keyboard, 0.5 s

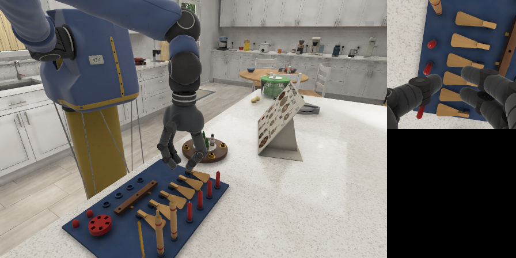R -31 347 533, -4 100 2, -91 -5 41, 23, tips 0 -24 177, 15 22 178, -15 22 178. Base. Camera 530, 0 42 91, 100 0 0

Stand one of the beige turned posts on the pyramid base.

> a14 r12 s93 e3 x1
